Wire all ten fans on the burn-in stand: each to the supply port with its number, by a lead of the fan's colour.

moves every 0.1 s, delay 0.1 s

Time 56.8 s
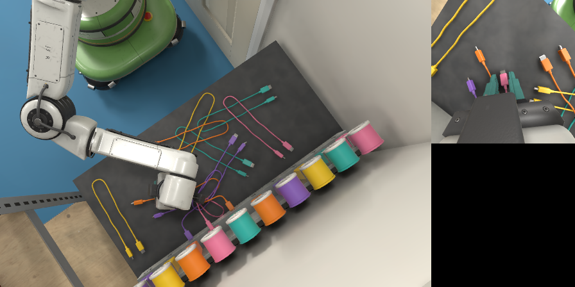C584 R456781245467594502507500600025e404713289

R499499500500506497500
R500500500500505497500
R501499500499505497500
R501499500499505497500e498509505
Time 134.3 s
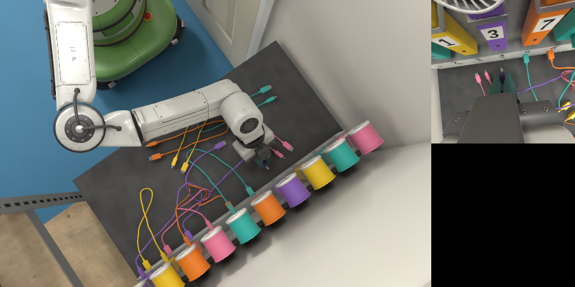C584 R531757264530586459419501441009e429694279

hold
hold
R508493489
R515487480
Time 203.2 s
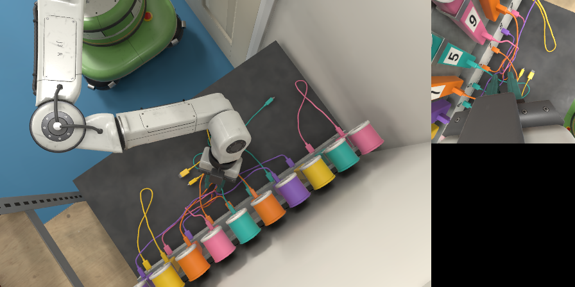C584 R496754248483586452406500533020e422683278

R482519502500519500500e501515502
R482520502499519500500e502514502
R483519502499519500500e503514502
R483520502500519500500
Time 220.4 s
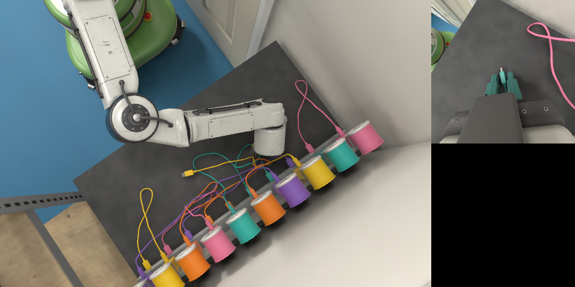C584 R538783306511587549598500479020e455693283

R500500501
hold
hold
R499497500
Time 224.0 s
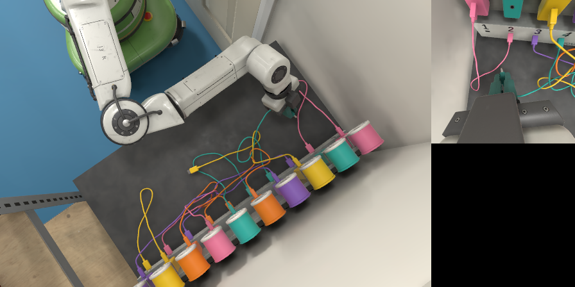C584 R552759297536588470436500423009e451702284

R519494473499517500500e524497507
R515496479499513500500e520497506
R509497488500507500500
hold
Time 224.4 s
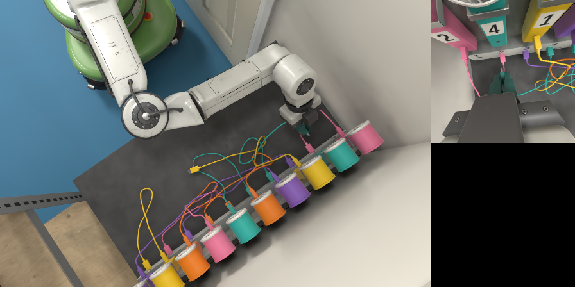C584 R560757285528588462419500441009e461700287

hold
hold
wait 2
R507493489
R514488479
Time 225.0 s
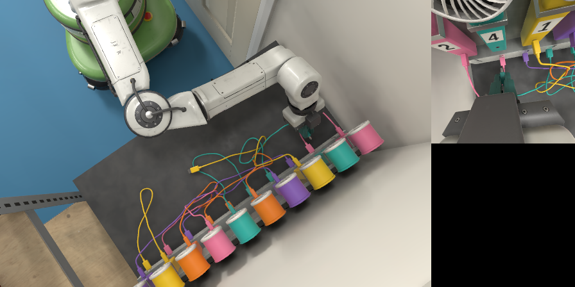C584 R561757284527588462418500442009e462700287

R515489479
R511494485
R508497488e507494501
R507498490
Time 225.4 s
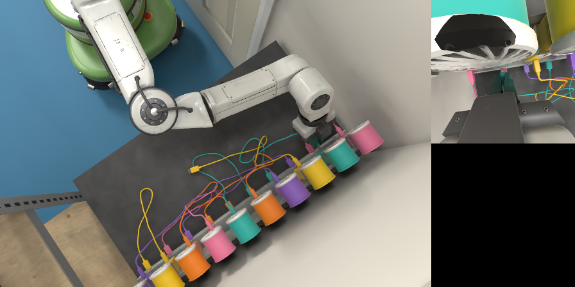C584 R567753276527589462418500442009e466697288

R507499490
R508500489
R508500489
hold
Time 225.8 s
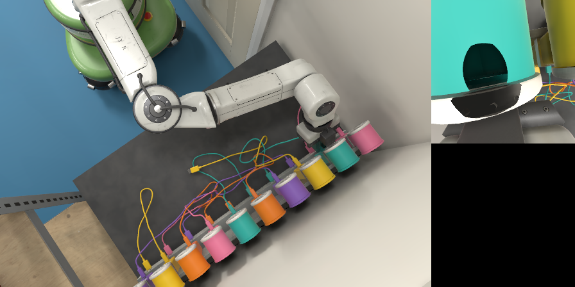C584 R568753274525590463418500442009e468696288

hold
R502499498
R499499502
R498499503
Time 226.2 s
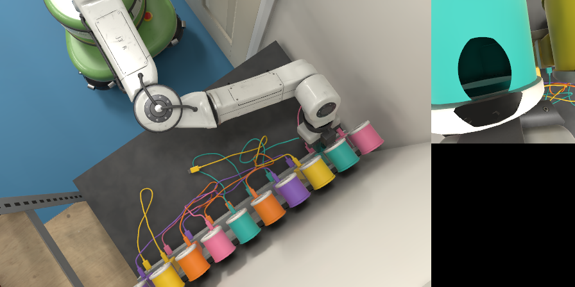C584 R568753274525589463418500442009e468696288

hold
hold
R499499502500500500520
hold
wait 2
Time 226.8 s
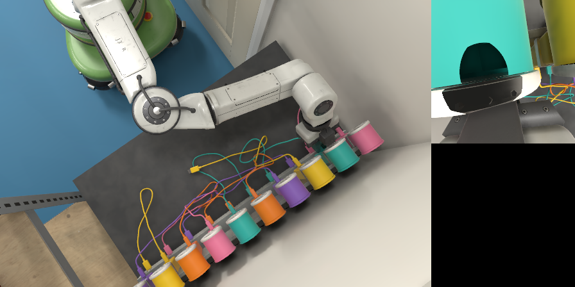C584 R568753274527588462418500442009e467697288

hold
hold
hold
hold
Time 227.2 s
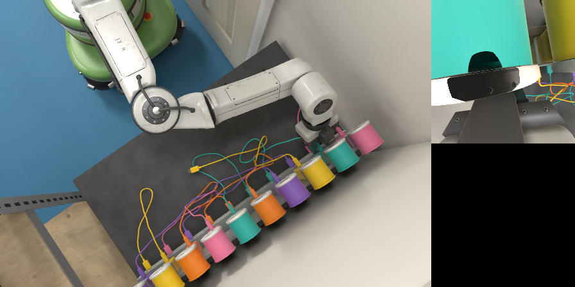C584 R568753274527588462418500442029e467697288

R498498501
R493488505500502500500e496492496
R485478508500505500500
R477483504499510500500
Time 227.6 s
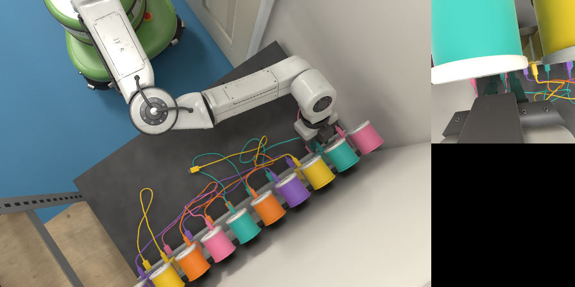C584 R566749276526588461417500444029e466696287

R471494496499515500500
R469500493499518500500e485505496
R468501493499519500500e485504496
R468501493499518500500e485504496
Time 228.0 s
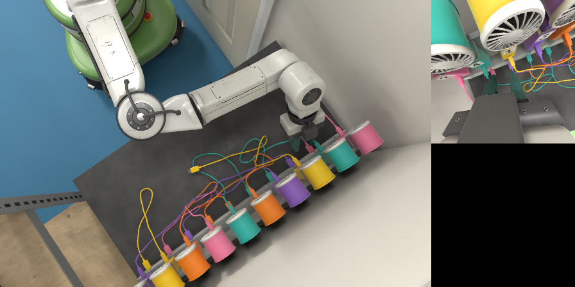C584 R554746274517588455407500464029e460695285

R468501492499518500500
R468501492499519500500
R469501494499518500500
R469501493499518500500e487501497
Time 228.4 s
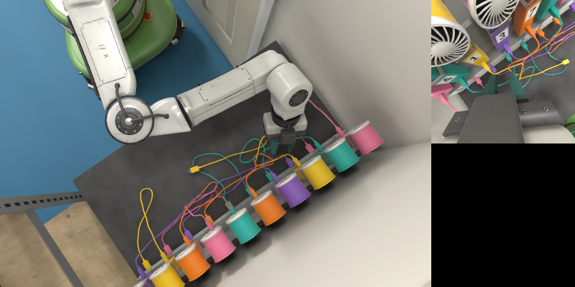C584 R540747271505587451400500491029e454698283

R468501493499518500500e489488494
R468500493498518501500e488478492
R468501494498518501500e489475492
R469503494499518500500e490475493
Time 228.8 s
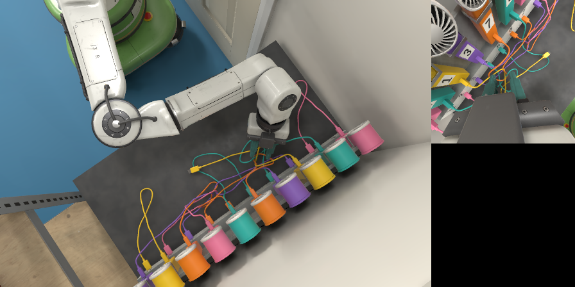C584 R528748268493586449401500514029e448695281

R468506494500518500500e491479495
R468512494499519501500e489491497
R469519494499519501500e487506499
R469523494499518501500
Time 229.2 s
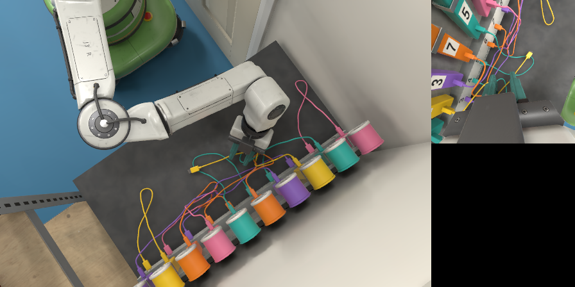C584 R512752265477585452410500544029e443687279

R469523494499518501500
R469525495499518501500
R469525495499518501500e485518503
R469524494499518501500e485515503
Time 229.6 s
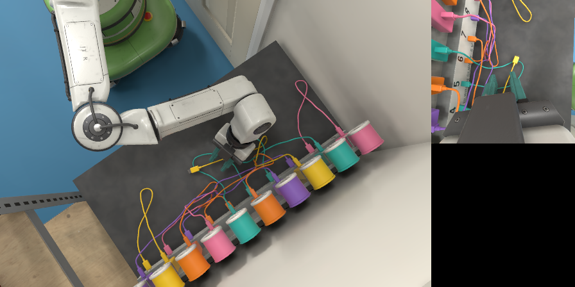C584 R499762263464584459425500566029e437695279

R470523494499517501500e486515503
R474521496499515501500e488513503
R479516497500512500500
R488508498500507500500
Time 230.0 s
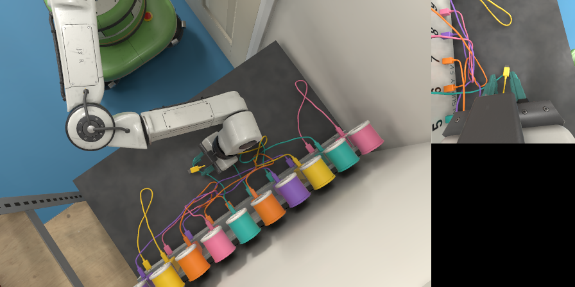C584 R487772261454583468443500582029e431701281

hold
hold
R500500500
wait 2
R499504500501501498500
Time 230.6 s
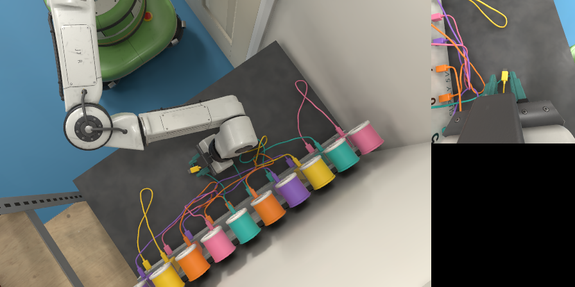C584 R485774260453583470447500585029e430703281

R498509499502501496500
R497512498503501495500
R497512498503501495500
R498511498503501495500
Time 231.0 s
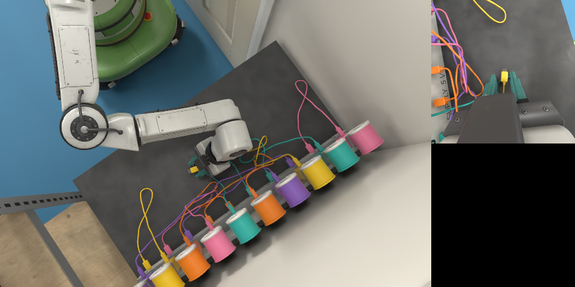C584 R484778260457586474448500585029e427705282

R498510499503501495500
R499507500502501497500
hold
hold
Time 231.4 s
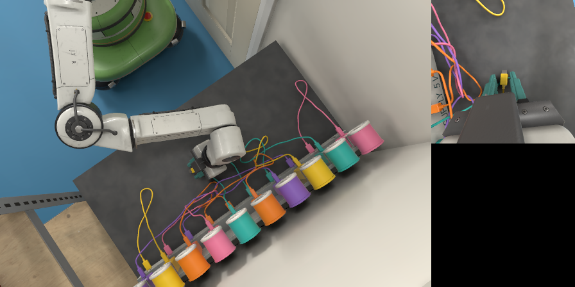C584 R484781259461589477449500586029e424707283

hold
R500499500500500500470
hold
hold
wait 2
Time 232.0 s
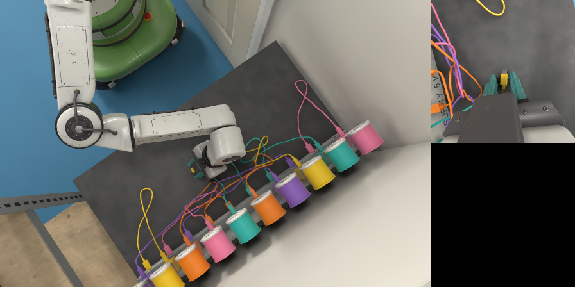C584 R484781259461589477449500586027e424707283

hold
hold
hold
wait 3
R505487504500497500500e502492497
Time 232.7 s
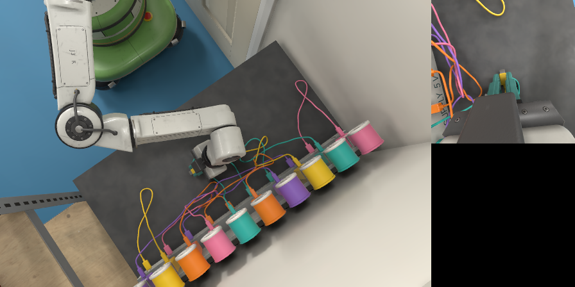C584 R484781259461589477449500586014e424707283

R512475509500494500500e505486495
R519477516499489501500e512487495
R523487520499484502500
R526493522499482502500
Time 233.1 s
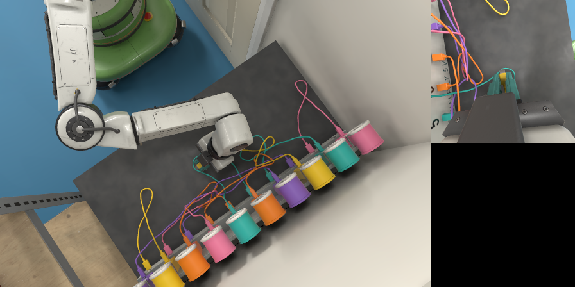C584 R490773264464589472439500579014e426703281

R526493520498481501500
R527493519498481501500e520491498
R529492517499482501500
R532493514499482501500
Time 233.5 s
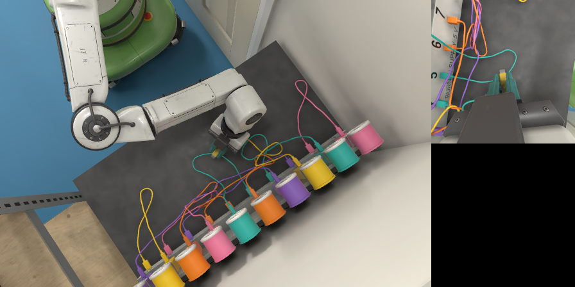C584 R501770273471587460419500559014e434701281

R533493512498481501500
R533493512498481501500e525489501
R533493513498481501500
R534493513498481500500
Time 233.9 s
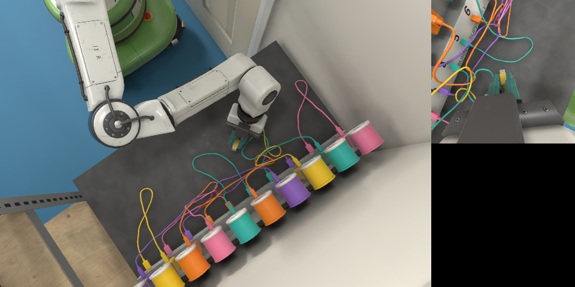C584 R514768277481586453407500538014e445697281

R534494512498481500500
R533496512498481500500e522491504
R533497512498482500500e520491504
R533498512498482500500e520493505
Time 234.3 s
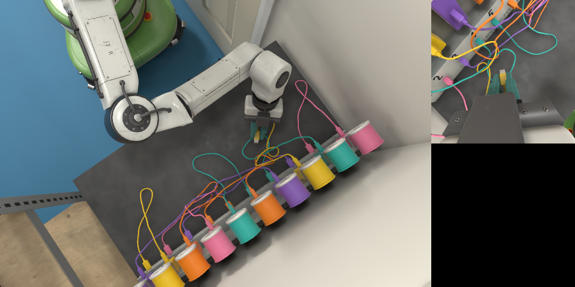C584 R530765284496584446400500506014e455694283

R533500513498481500500e519497506
R534500512498481499500e518496506
R536500510498481499500e517495506
R538500507498481499500e516495506
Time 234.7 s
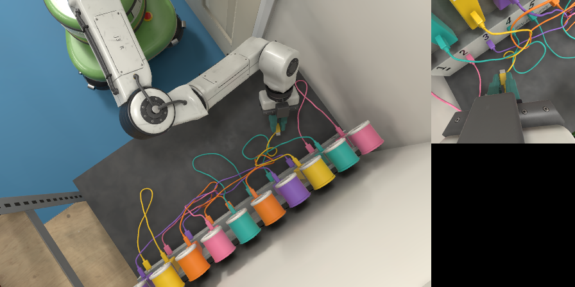C584 R545765289512582444402500479014e463692285

R539500505498481499500e517496507
R539500503498481499500e516497507
R539502502499482499500e514499507
R536512499499486499500e514505509
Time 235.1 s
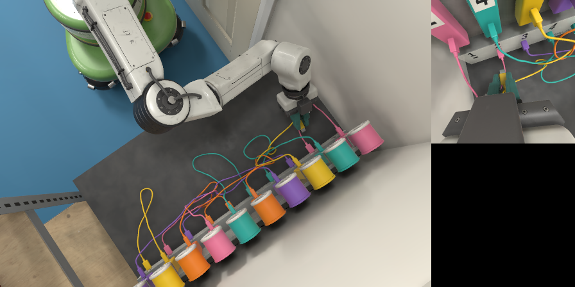C584 R562766291528581448412499452014e471690288

R532521496499491499500
R531518497500495499500
R529510499
R518504500
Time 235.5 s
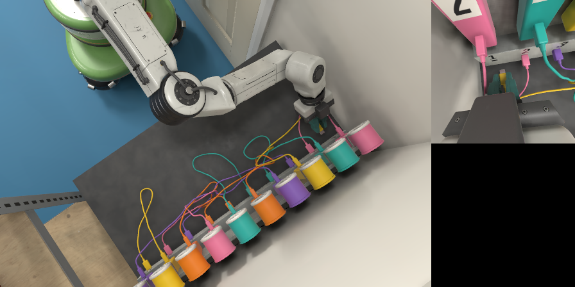C584 R576772290535580451419500442014e479694294

R506501500
hold
hold
R504499495
R507498489501501501500e505496503
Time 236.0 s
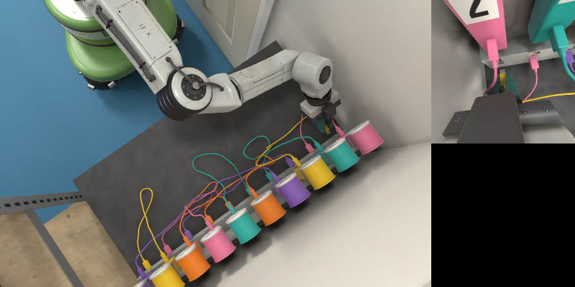C584 R579773290535580451419500442014e482695296

R508498489e507495504
R507498490
R506499491
R507499490
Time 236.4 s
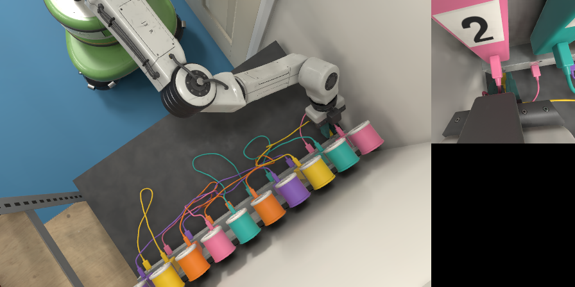C584 R582773286533581452418500443014e484694298

R506500491
hold
R504499494
hold
R503499494
R501499498
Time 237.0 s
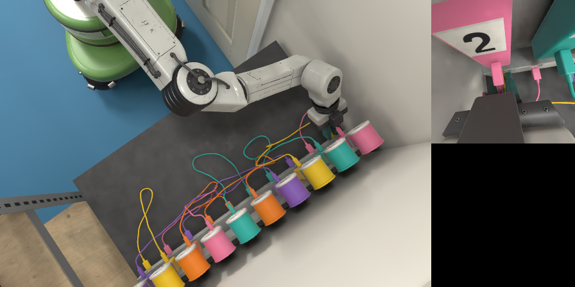C584 R583773285533582453418499443014e485694299

R498499502
hold
R498499502
R498499502
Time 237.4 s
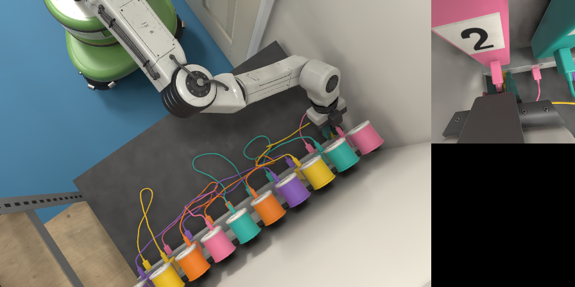C584 R583773285534581452418500443014e484695298

hold
R498499502500500500510
R498499502500500500506
hold
hold
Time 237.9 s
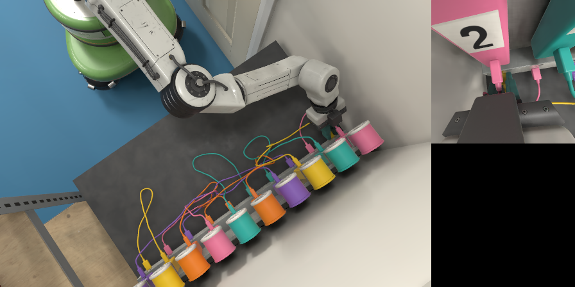C584 R583773285535580451418500442014e484695298

hold
hold
R499498502
R493490510e497491495
